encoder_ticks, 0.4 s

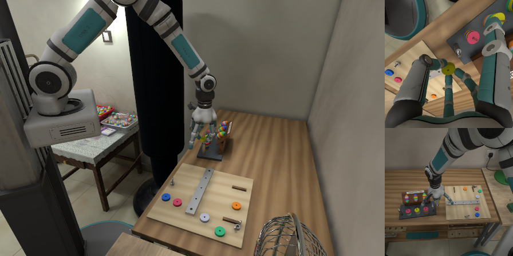R joints 9 38 106 0 36 32, 572 -79 129, 0 0 -100, 75 -66 0, 25, tips 0 -20 146, 97 -32 141, 12 16 146, -13 18 146, -96 -31 141. Torso joints 744. Camera 169 -811 612, 38 80 -46, 90 -43 1
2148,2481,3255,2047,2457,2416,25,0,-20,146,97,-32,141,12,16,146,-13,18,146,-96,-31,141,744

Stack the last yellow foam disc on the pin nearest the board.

2065,2534,3149,2050,2508,2486,22,0,-19,145,100,-33,139,11,15,145,-12,17,146,-100,-33,139,744
